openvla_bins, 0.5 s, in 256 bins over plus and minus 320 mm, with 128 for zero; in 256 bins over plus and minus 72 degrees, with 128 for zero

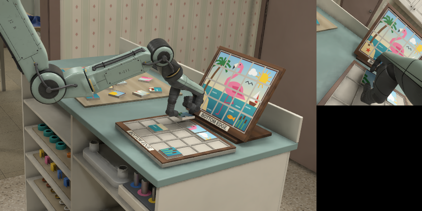R 85 35 1553, -7 93 35, 87 -11 49, 27, tips 22 25 129, 22 87 131, 8 54 76, -14 52 67. Base. Camera 611, 7 -94 -35

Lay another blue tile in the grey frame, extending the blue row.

131 131 126 128 128 128 26 128 128 128 128 128 128 128 128 128 128 128 128 128 128 128
